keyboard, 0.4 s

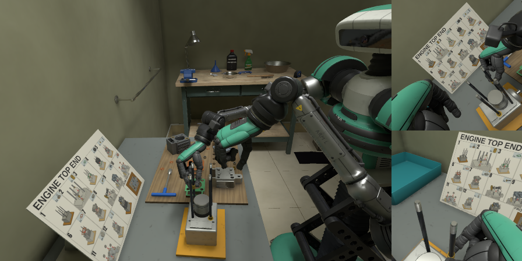R -31 476 578, 12 86 -50, -99 4 -16, 2, tips 16 33 125, 16 55 126, 6 44 68, -10 41 61, -21 40 55. L 76 328 467, 1 100 -1, 98 -1 -21, 12, tips 15 -28 124, 15 -65 125, 7 -44 74, -9 -40 66, -21 -39 59. Base. Camera 646, -2 44 90, 100 4 0

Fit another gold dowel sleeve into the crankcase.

R> f44 x2
